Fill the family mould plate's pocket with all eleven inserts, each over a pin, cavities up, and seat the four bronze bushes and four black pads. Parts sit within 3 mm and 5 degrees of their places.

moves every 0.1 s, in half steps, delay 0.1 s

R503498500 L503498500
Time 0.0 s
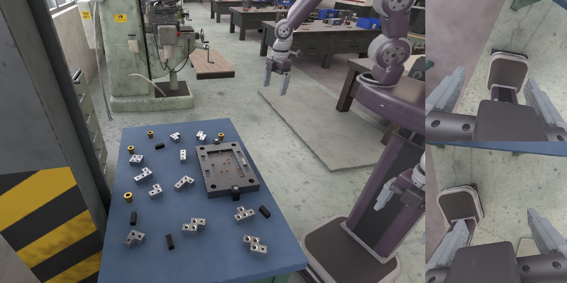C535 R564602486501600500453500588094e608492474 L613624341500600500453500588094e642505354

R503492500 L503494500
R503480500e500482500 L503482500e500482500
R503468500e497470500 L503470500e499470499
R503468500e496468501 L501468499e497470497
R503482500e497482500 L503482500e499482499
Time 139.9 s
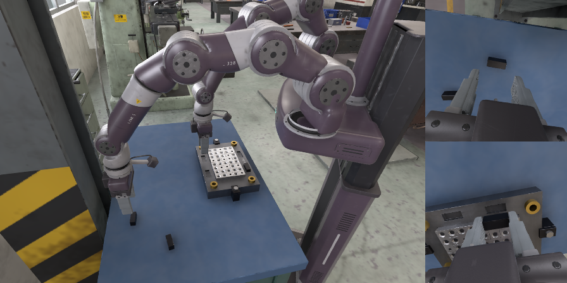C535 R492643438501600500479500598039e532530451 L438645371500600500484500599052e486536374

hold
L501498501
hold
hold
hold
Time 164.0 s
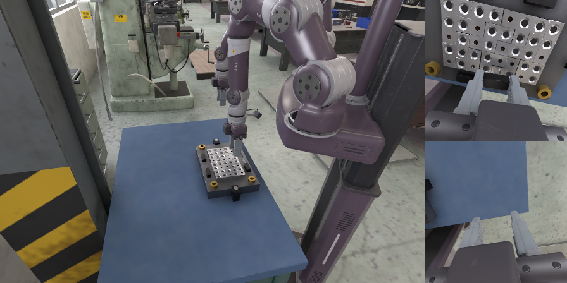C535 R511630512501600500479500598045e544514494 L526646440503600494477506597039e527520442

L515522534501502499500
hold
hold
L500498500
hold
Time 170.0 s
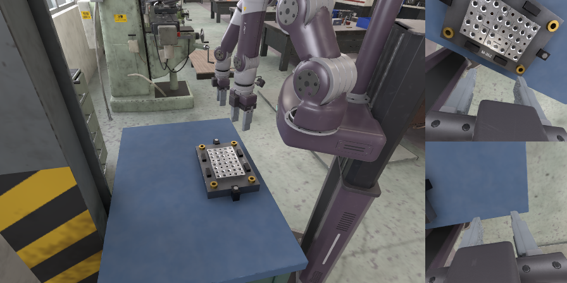C535 R511630512501600500479500598045e545514494 L526616438500600500450500587060e533490425

hold
hold
hold
hold
hold
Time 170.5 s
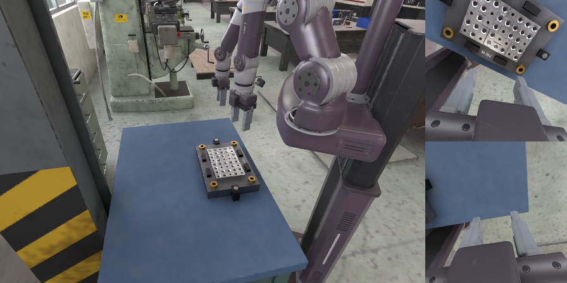C535 R511630512501600500479500598045e545514494 L526616438500600500450500587060e533490425

done
